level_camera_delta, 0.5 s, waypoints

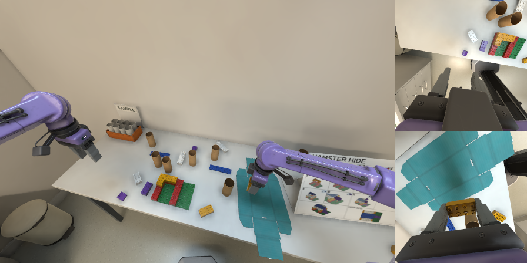R 244 574 285, 1 100 0, -45 0 -90, 62. L -398 410 313, 0 100 0, 97 0 -24, 51. Base. Camera 717, 0 68 74, 100 0 0

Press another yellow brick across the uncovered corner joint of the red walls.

R294515552501484501490 L500500500500500500500 B500500500
